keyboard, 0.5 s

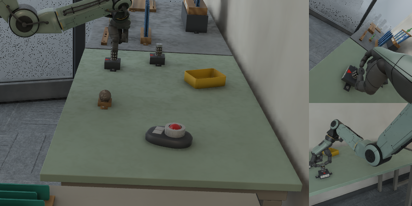R -121 598 1952, 0 100 0, -1 0 100, 14, tips 19 33 129, 28 79 131, 8 54 84, -13 51 75. Camera 1416, 2 38 92, 100 -6 0

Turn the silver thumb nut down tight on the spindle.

> x14 thumb -2 11 -1 index 2 -13 -2
